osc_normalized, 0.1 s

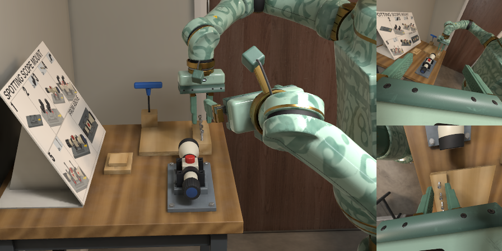R 443 -235 94, 0 3 -100, 100 9 0, 26. L 396 285 327, 19 -96 -18, -97 -21 10, 110. Base. Camera 510 1241 666, -2 -93 -37, -100 3 -1

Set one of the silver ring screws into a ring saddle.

[-0.008, -0.012, -0.016, 0.000, 0.000, 0.000, 0.53, 0.000, 0.000, 0.000, 0.000, 0.000, 0.000, -1.00, 0.000, 0.000, 0.000]
